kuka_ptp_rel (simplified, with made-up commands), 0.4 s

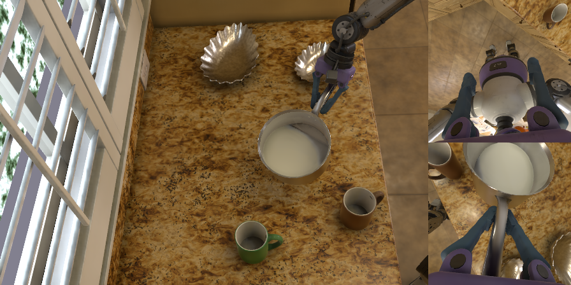R joints 14 148 -70 118 11 32 -92, 257 -600 194, 50 7 -86, 18 -98 2, 10. L joints 150 2 -98 78 -30 98 -104, 305 -50 472, 0 0 -100, 0 -100 0, 100. Torso joints 310. Camera 895 -136 1236, -30 -46 -83, -73 67 -11

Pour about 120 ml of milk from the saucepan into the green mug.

R: PTP_REL {A1 14.68, A2 0.09, A3 1.73, A4 -0.71, A5 -28.68, A6 14.38, A7 13.57}
R: GRIP(0.0)
L: PTP_REL {A1 -0.04, A2 0.05, A3 -0.03, A4 0.06, A5 -0.03, A6 -0.04, A7 -0.02}
